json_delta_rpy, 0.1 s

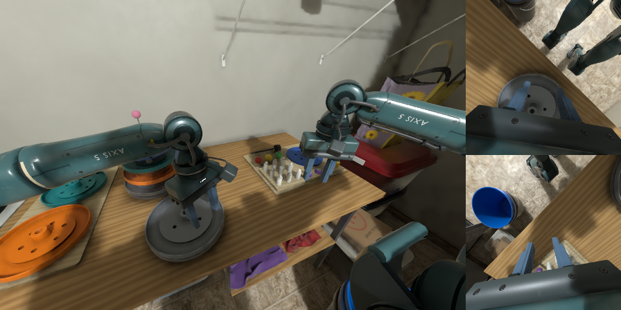R 335 -366 184, 0 0 -100, 52 85 0, 36. L 360 -59 145, -13 -7 -99, -51 86 0, 52. Base. Camera 112 -33 463, 78 -31 -54, -37 -93 0

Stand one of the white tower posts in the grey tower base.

{"right": {"position": {"x": 3.9, "y": -0.6, "z": -1.5}, "rotation": {"roll": 0.4, "pitch": -0.1, "yaw": -3.9}}, "left": {"position": {"x": 2.1, "y": 1.3, "z": -1.1}, "rotation": {"roll": -0.5, "pitch": 1.1, "yaw": 3.9}}}
